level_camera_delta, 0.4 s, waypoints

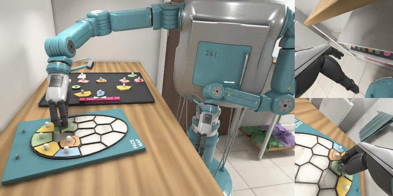R -232 316 493, 0 100 0, 8 0 -100, 3, tips 15 38 125, 24 55 126, 7 57 126. L 250 500 662, 4 99 12, 31 -13 94, 96, tips 15 12 123, 21 -106 124, 4 -106 125. Base. Camera 1181, 2 42 91, 100 -6 0

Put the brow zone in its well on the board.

R500512491500501501497t501509497i499496498m500495498 L500500500 B500500500
